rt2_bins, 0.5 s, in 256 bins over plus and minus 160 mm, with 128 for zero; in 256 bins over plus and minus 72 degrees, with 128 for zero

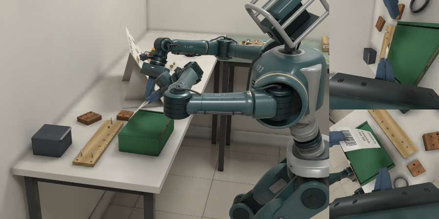R 568 -116 947, 18 47 -86, 93 -36 0, 0. L 525 8 978, 79 -1 -62, -62 1 -79, 0. Base. Camera 34 1705 1739, 23 -88 -41, -97 -25 0

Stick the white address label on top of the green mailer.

0 137 188 115 128 128 128 255 107 127 91 128 128 128 255 128 128 128
